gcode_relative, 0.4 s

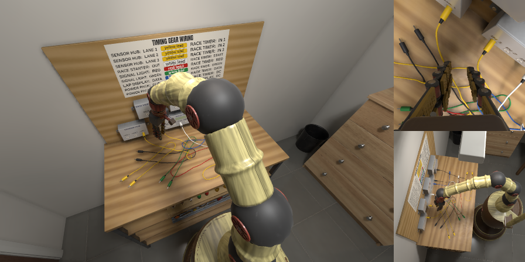R 656 138 118, 14 9 -99, 61 -79 1, 29. Base. Head -22 48. Camera 50 163 776, 62 -25 -74, -37 -93 0

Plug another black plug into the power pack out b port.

G91 G1 X-5.8 Y88.0 Z-12.6 A0.4 B-0.2 C16.2 S28.6
